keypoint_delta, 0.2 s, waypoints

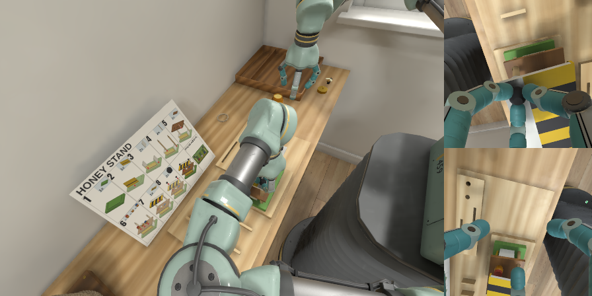R 199 445 562, 0 100 0, 65 0 -76, 69, tips 0 -42 147, 37 22 146, -37 21 147. L 63 523 265, 0 100 0, -96 0 26, 14, tips 0 14 146, 13 -7 146, -13 -8 146. Base. Camera 728, -8 80 59, 100 10 0

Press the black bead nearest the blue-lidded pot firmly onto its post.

R500500500497500504503500497t500500500i500500500m499500500 L507499498514500497488500504t500492496i490506495m510505495 B500500500
